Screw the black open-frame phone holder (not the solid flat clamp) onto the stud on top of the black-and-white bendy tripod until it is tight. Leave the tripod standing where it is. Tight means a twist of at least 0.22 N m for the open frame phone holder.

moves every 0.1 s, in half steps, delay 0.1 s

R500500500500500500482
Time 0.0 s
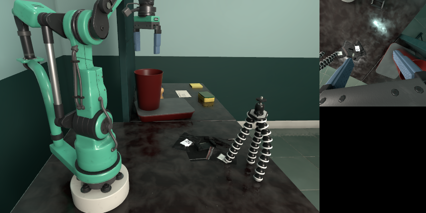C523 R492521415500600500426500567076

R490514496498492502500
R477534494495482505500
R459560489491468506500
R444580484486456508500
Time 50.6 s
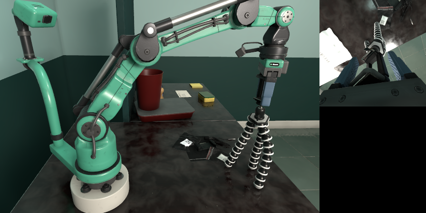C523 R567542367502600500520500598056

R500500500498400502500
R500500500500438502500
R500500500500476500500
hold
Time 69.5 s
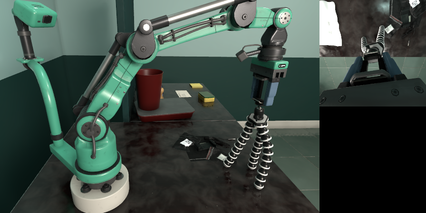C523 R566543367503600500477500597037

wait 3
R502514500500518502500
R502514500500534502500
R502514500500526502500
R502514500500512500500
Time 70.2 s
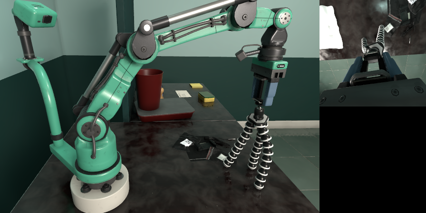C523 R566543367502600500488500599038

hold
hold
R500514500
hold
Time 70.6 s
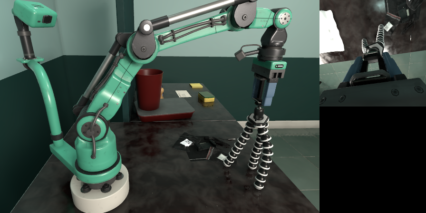C523 R566543367502600500492500600037

hold
hold
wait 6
R500514502
hold
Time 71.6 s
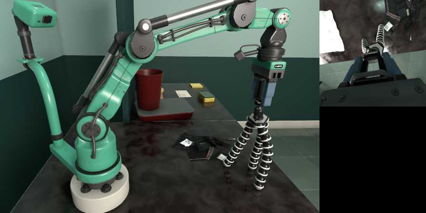C523 R565543367503600500493500600037

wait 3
R502514500
R502514498498500500500
hold
hold
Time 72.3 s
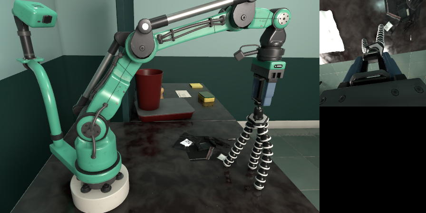C523 R565543367503600500493500600037

hold
R502514500498504500500
R502516500498506500500
R500516500498510500500
R500514500500510502500
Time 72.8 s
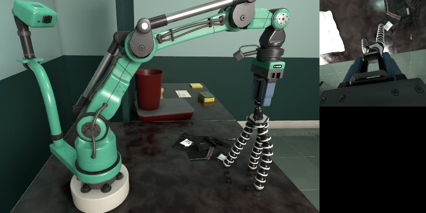C523 R565543367503600499496501600038

R500514500500510502500
R500514500500510502500
hold
hold
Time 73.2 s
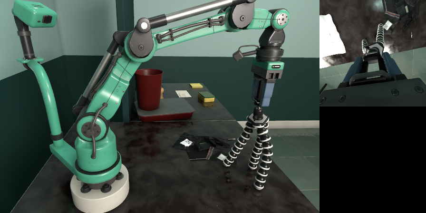C523 R565543367503600500501500600037

hold
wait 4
R500502500500500500500
R502494500
R507492507500496500500
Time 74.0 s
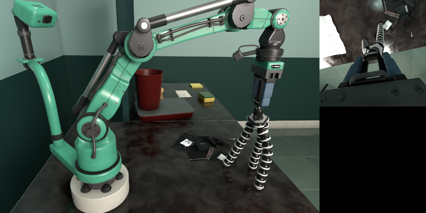C523 R565543367503600500502500600037

R510492514500490500500
R513496519500488500500
R513498519500488500500
R513498519500488498500
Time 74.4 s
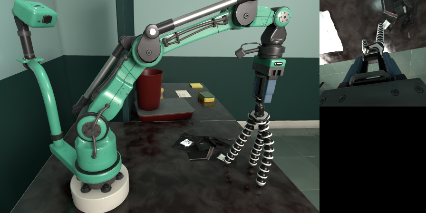C523 R568542370503600500495500600037

R511498516500488498500
R508502510500492500500
R504506503
R500506500
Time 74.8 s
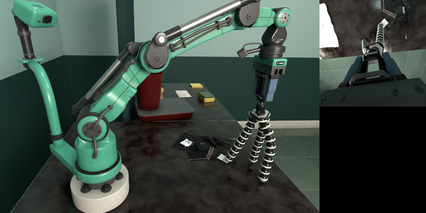C523 R570543373503600500488500599037

hold
hold
R500500500500500500539
hold
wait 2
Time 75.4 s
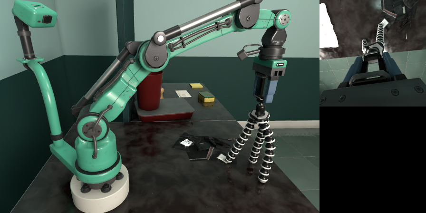C523 R569543373503600500488500599038

hold
hold
hold
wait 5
R496498499
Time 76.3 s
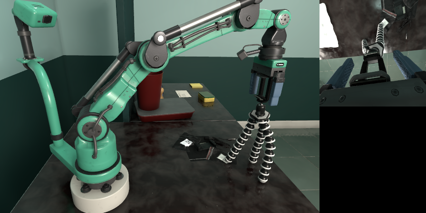C523 R569543373503600500488500599076

R484490499
R468478496
R452466494
R440456494
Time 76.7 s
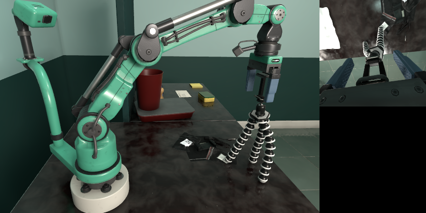C523 R563539372503600500488500599076

R438452493
R439450491
R439450489
R439452489
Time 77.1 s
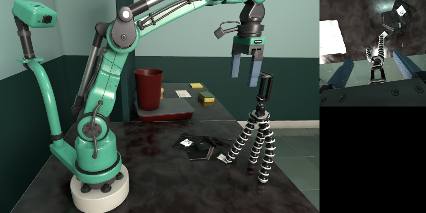C523 R550529370503600500488500599076

R443458490
R455466492
R465474494
R476482496
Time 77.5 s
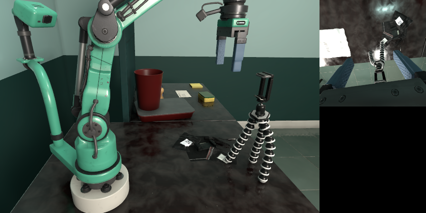C523 R540521368503600500488500599076

R488490498
hold
hold
hold
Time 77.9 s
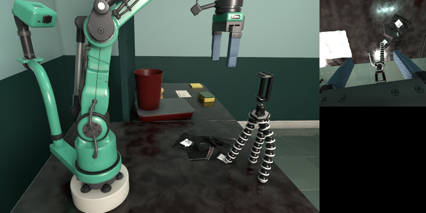C523 R538520368503600500488500599076

hold
hold
hold
hold
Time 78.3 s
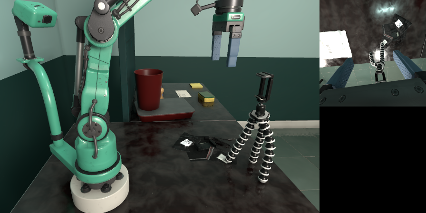C523 R539520368503600500488500599076

hold
hold
hold
hold
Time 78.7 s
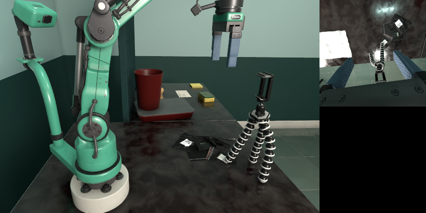C523 R539520368503600500488500599076

done
